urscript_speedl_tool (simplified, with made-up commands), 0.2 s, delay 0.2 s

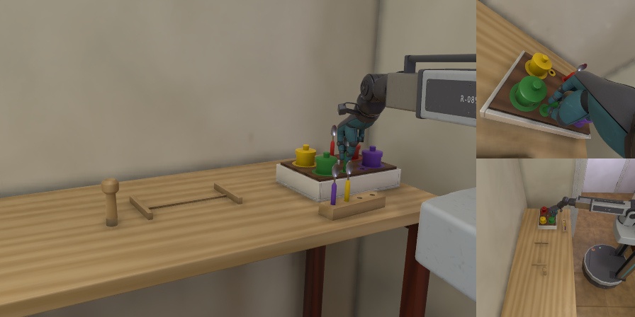R 297 361 1374, -1 100 0, -25 -1 97, 3, tips 15 38 122, 24 56 121, 6 57 123, -8 28 64, -17 31 56. Base. Camera 464, 0 26 97, 100 -2 0

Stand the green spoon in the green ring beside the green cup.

speedl(in_tool([0.000, 0.000, 0.000, 0.00, 0.00, 0.00]), a=5)
rq_move(255)
set_thumb([0.000, 0.000, 0.000])
set_index([0.000, 0.000, 0.000])
set_middle([0.000, 0.000, 0.000])
set_ring([0.000, 0.000, 0.000])
set_little([0.000, 0.000, 0.000])
set_base([0.000, 0.000, 0.00])
